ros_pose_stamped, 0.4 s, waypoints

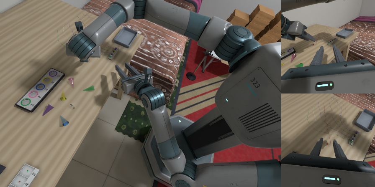R 597 -535 57, -10 -63 -77, -98 20 -4, 44. L 452 -400 85, 13 -93 -34, -99 -14 0, 40. Camera 656 47 651, -35 -42 -84, -91 35 21
right_pose: {position: {x: 0.5967, y: -0.5351, z: 0.0572}, orientation: {x: 0.590, y: -0.733, z: 0.227, w: 0.249}}
right_gripper: {position: 0.0444}
left_pose: {position: {x: 0.4520, y: -0.4004, z: 0.0853}, orientation: {x: 0.618, y: -0.538, z: 0.433, w: 0.375}}
left_gripper: {position: 0.0400}

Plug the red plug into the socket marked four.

right_pose: {position: {x: 0.5962, y: -0.5427, z: 0.0525}, orientation: {x: 0.596, y: -0.707, z: 0.244, w: 0.292}}
left_pose: {position: {x: 0.4522, y: -0.4001, z: 0.0851}, orientation: {x: 0.618, y: -0.538, z: 0.433, w: 0.375}}
